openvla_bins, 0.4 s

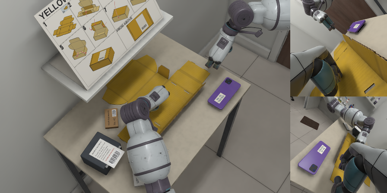R 302 -137 1528, -1 39 92, -65 70 -30, 3, tips 24 26 133, 30 44 90, 8 54 93. L 52 18 1536, -2 14 99, -67 73 -11, 0, tips 30 -55 100, 26 -57 152, 8 -54 93. Base. Camera 1338, -5 -53 -85

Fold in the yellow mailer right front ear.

149 128 126 133 132 126 7 128 128 128 128 128 128 128 128 128 128 128 128 128 128 128 0 128 128 128 129 131 127 128 128 128 128 128 128
